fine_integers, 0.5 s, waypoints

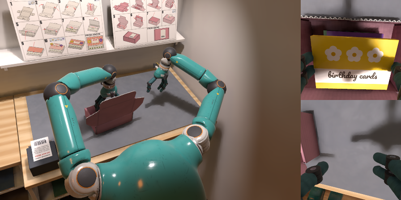R 535 -288 157, -2 24 -97, 11 -96 -24, 70, tips 0 -44 146, 12 43 147, -12 43 146. L 535 -11 113, 0 1 -100, 11 -99 -1, 119, tips 0 73 146, 12 -64 147, -12 -64 147. Base. Camera -293 276 1024, 60 -40 -69, -44 -89 13
53540,-28761,15742,-28968,-1686,92,7000,0,-4439,14563,1151,4261,14661,-1152,4281,14637,53518,-1094,11322,-31315,-1724,-43,11933,0,7287,14635,1152,-6359,14668,-1151,-6353,14653,0,0,0

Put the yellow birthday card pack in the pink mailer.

53583,-28751,15692,-28967,-1687,101,7069,0,-4469,14547,1151,4311,14670,-1152,4275,14624,53509,-1293,6084,-31310,-1711,-8,10666,0,7398,14630,1151,-6461,14670,-1152,-6455,14654,18,11,6
